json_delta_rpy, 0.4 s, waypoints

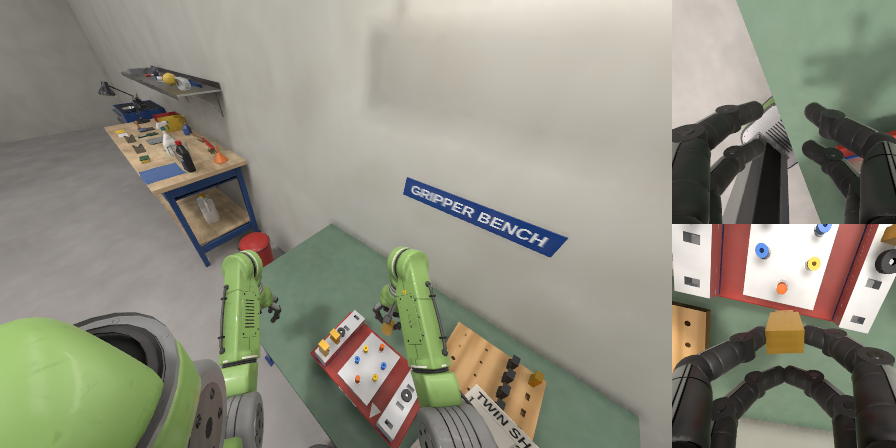R 493 -19 239, 0 0 -100, 19 98 0, 23, tips 19 -19 147, 18 21 147, -18 5 142, -18 -5 142. L 377 368 208, 0 0 -100, 71 -71 0, 33, tips 18 24 147, 18 -25 147, -18 -25 147, -18 25 146. Base. Camera 114 29 904, 72 25 -64, 33 -94 0

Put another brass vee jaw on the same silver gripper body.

{"right": {"position": {"x": -4.6, "y": 104.3, "z": -10.0}, "rotation": {"roll": 0.5, "pitch": 0.0, "yaw": -12.9}, "grip": 0.07, "thumb": {"thumb_x": -0.1, "thumb_y": 24.2, "thumb_z": -10.9}, "index": {"index_x": 0.0, "index_y": -34.6, "index_z": -16.5}, "middle": {"middle_x": 0.0, "middle_y": -18.4, "middle_z": -10.4}, "ring": {"ring_x": 0.0, "ring_y": 18.3, "ring_z": -10.4}}, "left": {"rotation": {"roll": 0.2, "pitch": 0.0, "yaw": -0.7}, "thumb": {"thumb_x": 0.0, "thumb_y": 0.6, "thumb_z": -0.4}, "index": {"index_x": 0.0, "index_y": 0.3, "index_z": 0.1}, "middle": {"middle_x": 0.0, "middle_y": 0.8, "middle_z": 0.1}, "ring": {"ring_x": 0.0, "ring_y": -0.9, "ring_z": 0.0}}, "base": {"forward": 0.4, "left": -0.3, "turn_left": 0.0}}
